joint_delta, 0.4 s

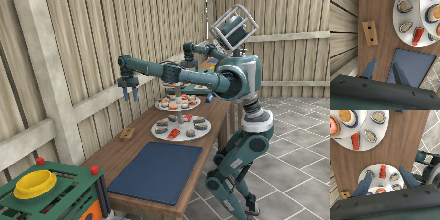R joints 108 42 -81 117 -68 102 -31, 356 -140 1051, 0 0 -100, -95 -32 0, 77. L joints 115 41 -107 62 -73 99 -73, 559 338 1053, 0 0 -100, -100 4 0, 46. Torso joints 334. Base. Camera -141 1450 1446, 39 -86 -35, -92 -37 -10

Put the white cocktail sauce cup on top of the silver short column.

done
